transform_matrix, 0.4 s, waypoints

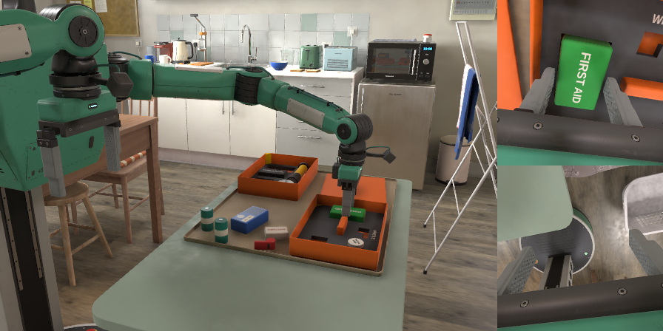R 432 -255 291, 0 0 -100, 0 -100 0, 110. L 734 332 51, 0 0 -100, 3 -100 0, 58. Base. Camera 895 -741 510, -36 88 -31, 93 38 0
right matrix: 1.000 0.000 -0.002 0.432 0.000 -1.000 0.000 -0.255 -0.002 0.000 -1.000 0.291; gripper: 0.110
left matrix: 1.000 0.031 -0.002 0.734 0.031 -1.000 0.000 0.332 -0.002 0.000 -1.000 0.051; gripper: 0.058
base: 0.000 0.000 0.000

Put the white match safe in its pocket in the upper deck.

right matrix: 1.000 0.000 -0.002 0.431 0.000 -1.000 -0.001 -0.255 -0.002 0.001 -1.000 0.291
left matrix: 0.988 0.157 -0.002 0.690 0.157 -0.988 0.001 0.289 -0.002 -0.001 -1.000 0.090; gripper: 0.055
